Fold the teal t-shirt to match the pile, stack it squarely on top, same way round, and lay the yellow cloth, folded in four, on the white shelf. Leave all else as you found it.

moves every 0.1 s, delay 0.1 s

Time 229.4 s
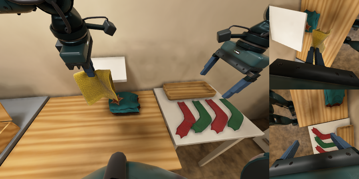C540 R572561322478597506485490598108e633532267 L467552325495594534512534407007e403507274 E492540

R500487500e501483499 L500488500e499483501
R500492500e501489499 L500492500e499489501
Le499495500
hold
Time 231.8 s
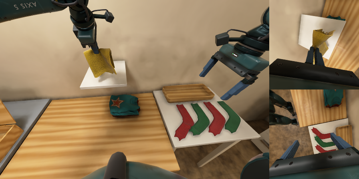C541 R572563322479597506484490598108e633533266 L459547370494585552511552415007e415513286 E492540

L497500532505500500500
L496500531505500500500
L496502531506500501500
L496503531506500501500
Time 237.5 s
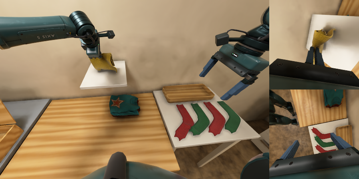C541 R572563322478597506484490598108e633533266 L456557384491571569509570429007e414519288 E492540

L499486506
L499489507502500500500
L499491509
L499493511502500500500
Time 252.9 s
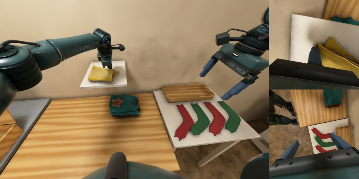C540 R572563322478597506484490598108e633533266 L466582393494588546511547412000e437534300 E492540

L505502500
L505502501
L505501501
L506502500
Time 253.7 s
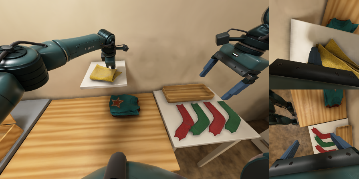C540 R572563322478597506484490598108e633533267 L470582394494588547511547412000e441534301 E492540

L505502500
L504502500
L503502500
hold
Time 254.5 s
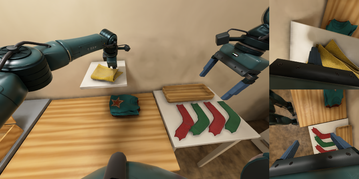C540 R572563322478597506484490598108e633533267 L471582394494588547511547412000e442534301 E492540

L500496500
L500490499500500499510
L500482498501500499508
L499475496502501500513
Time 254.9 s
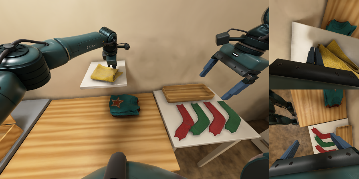C541 R572563322478597506484490598108e633533266 L471578393495588547511547413009e441532300 E492540

L497473492503502500500
L494474489503503500521
L491477486503503500500
L491481484504503500517
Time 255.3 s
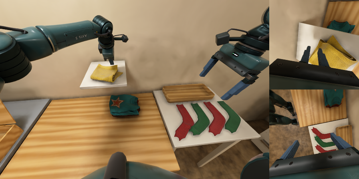C541 R572563322478597506484490598108e633533266 L469567388496586551508551414030e432525297 E492540

L491484483504503500500
L492487482504503500518
L492490481505503500500
L492491480505504500518
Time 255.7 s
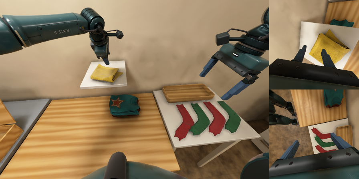C541 R572563322478597506484490598108e633533266 L466562380499582557504557418056e419520291 E492540

L492492478505504500500
L492493477504504500517
L492495477504503500500
L492498478505503500515
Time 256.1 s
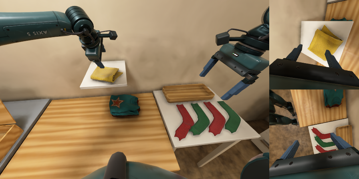C541 R572563322478597506484490598108e633533266 L463558371502578563499563422082e408517284 E492540

L492502478505503500500
L493505478505503500510
L494508480504503500500
L495510483503503500504e485502487
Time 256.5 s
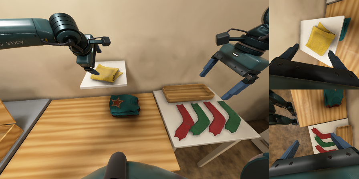C540 R572563322478597506484490598108e633533266 L460560361505572569496569428101e398518277 E492540

L496509487502502500500
L498506490502501500500
L499504495
hold
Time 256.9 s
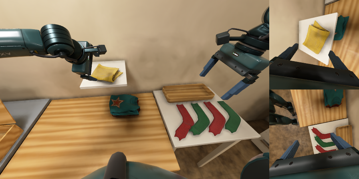C540 R572562322478597506485490598108e633533267 L459563357506570571494571430105e395519274 E492540

hold
hold
L500504500500501500500
L499510500500502500500
L499517500499503500500
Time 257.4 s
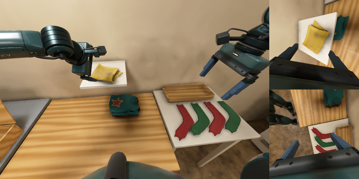C540 R572562322478597506484490598108e633533266 L458564357507570571494571430105e394520274 E492540

L499521500499504500503
L500523501500504500500
L500524500500503500500
L500523500500503500500
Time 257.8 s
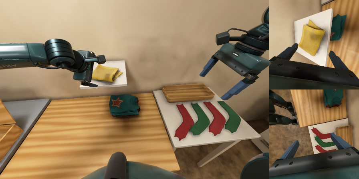C541 R572562322478597506484490598108e633533266 L458573357510571570490571430108e393525275 E492540

L500522501
L500520501500502500500e499507502
L500518501
L500514500500501500500
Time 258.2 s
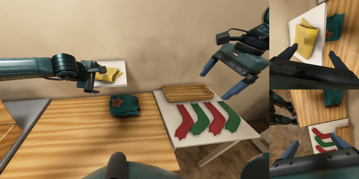C541 R572562322478597506484490598108e633533266 L458583357513571569487570430108e392529276 E492540

L500509500
L500504500
hold
L500500500
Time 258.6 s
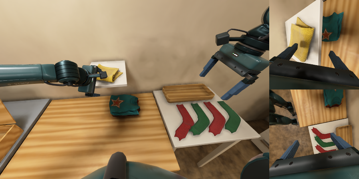C541 R572563322478597506484490598108e633533266 L458586358513571569487571430108e392531276 E492540

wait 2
L500502500
L500505500500501500500
L500506500
L499505500
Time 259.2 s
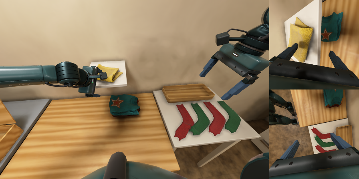C541 R572563322478597506484490598108e633533266 L458588357514571569486571430108e392531276 E492540

L500504500
L500504500
L500504500
L500504500
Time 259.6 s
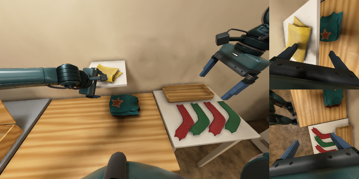C541 R572563322478597506484490598108e633533266 L458590358514571569486571430108e392532277 E492540

L500503500
L500503500
L500503500
L500503500
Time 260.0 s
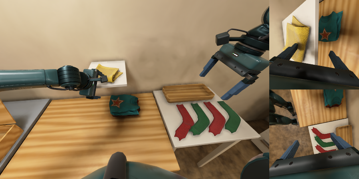C540 R572563322478597506484490598108e633533266 L458591358514571569486571431108e392533277 E492540

L500503500
L500503500
L500504500
L500504500
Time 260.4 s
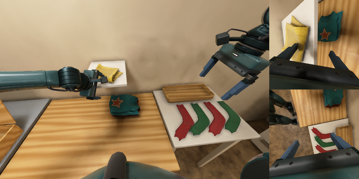C540 R572563322478597506484490598108e633533266 L458592358514571570486571431108e392534277 E492540

L500504500
L500500500
hold
hold
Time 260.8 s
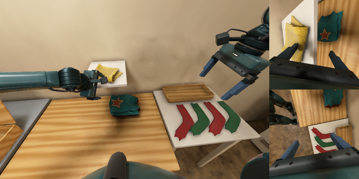C540 R572563322478597506484490598108e633533266 L458592358514570570487571431108e392534277 E492540

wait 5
L500502500499499500500
L501502499
L502502497499498500500
L504502495500497500500
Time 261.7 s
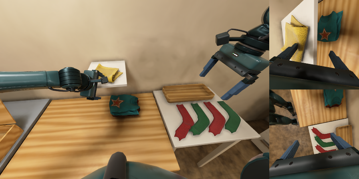C540 R572563322478597506484490598108e633533266 L458592357513571569487571430108e392534277 E492540

L505501494500496500500
L505501493499496500500
L506502492499496501500
L507502492499496501500
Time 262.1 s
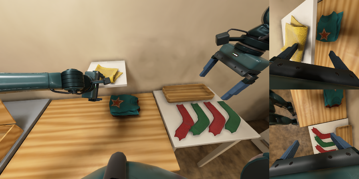C540 R572563322478597506484490598108e633533266 L460592355509571570491571430108e394534279 E492540

L507501492499495500500
L507501492499495500500
L507502491499495500500
L506502491500495500500
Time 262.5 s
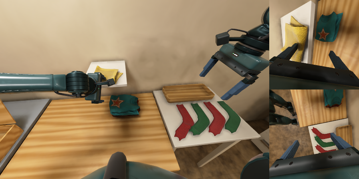C540 R572563322478597506484490598108e633533266 L463592352504571571496571429108e396534281 E492540

L506502492500495500500
L506501493499496500500
L506501493499497500500
L505502493499497500500
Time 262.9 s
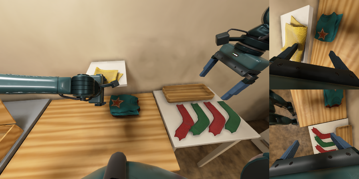C540 R572563322478597506484490598108e633533266 L465592349499570571501571430108e399534283 E492540

L505502494499497500500
L504502496499498500500
L502502497499499500500
hold
